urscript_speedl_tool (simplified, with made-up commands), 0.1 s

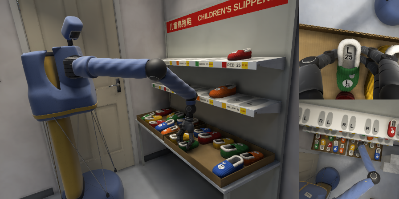R 188 677 1204, -24 96 -14, -49 0 87, 55, tips 0 -39 176, 15 38 178, -15 38 178. Base. Camera 729, -2 26 97, 100 9 0

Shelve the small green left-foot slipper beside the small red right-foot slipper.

speedl(in_tool([0.034, -0.001, -0.130, 0.00, 0.00, 0.00]), a=5)
rq_move(189)
set_thumb([0.000, 0.000, 0.000])
set_index([0.000, 0.000, 0.000])
set_middle([0.000, 0.000, 0.000])
set_base([0.000, 0.000, 0.00])
